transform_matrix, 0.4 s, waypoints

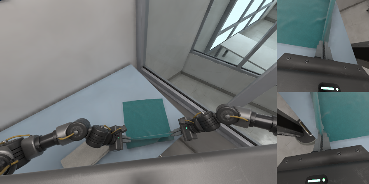R 301 -220 908, 3 57 -82, 100 4 6, 4. L 295 31 908, 7 -57 -82, -100 -4 -6, 4. Base. Head -6 56. Camera 120 -8 1623, 55 -6 -83, -10 -99 0
right matrix: -0.070 0.997 0.028 0.301 0.820 0.042 0.570 -0.220 0.568 0.063 -0.821 0.908; gripper: 0.004
left matrix: 0.000 -0.998 0.068 0.295 -0.822 -0.038 -0.568 0.031 0.570 -0.056 -0.820 0.908; gripper: 0.004
base: 0.000 0.000 0.000
head: -0.104 0.979

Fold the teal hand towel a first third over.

right matrix: 0.009 0.997 -0.075 0.332 0.842 0.033 0.539 -0.220 0.540 -0.068 -0.839 0.885; gripper: 0.000
left matrix: 0.064 -0.997 -0.047 0.325 -0.836 -0.028 -0.548 0.032 0.545 0.074 -0.835 0.884; gripper: 0.003
